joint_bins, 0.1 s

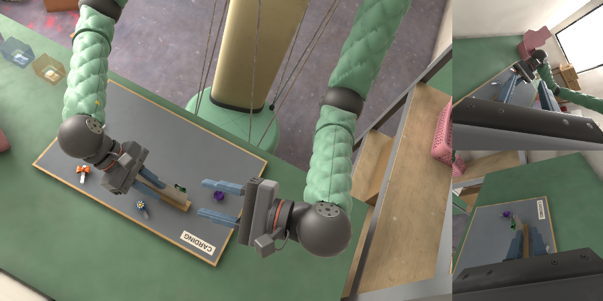R joints 13 29 -13 101 -104 80 -59, 724 -209 954, 14 77 -62, 98 -19 0, 18. L joints 31 -1 -15 89 78 -95 162, 787 -101 1132, -18 -93 -33, -76 -8 64, 45. Torso joints 887. Camera 1019 -132 1749, -48 7 -87, -15 97 16

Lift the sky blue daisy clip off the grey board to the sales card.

130 129 127 120 133 131 116 98 128 128 128 128 128 128 128 104 128
